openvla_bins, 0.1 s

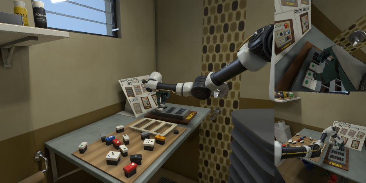R 175 84 1173, 6 97 22, 58 -21 78, 41, tips 15 17 125, 24 72 125, 6 72 125, -10 41 64, -22 40 58. Base. Camera 393, -4 -98 -18

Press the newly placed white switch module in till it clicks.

130 128 131 126 128 130 97 128 128 128 128 128 128 128 128 128 128 128 128 128 128 128 128 128 128
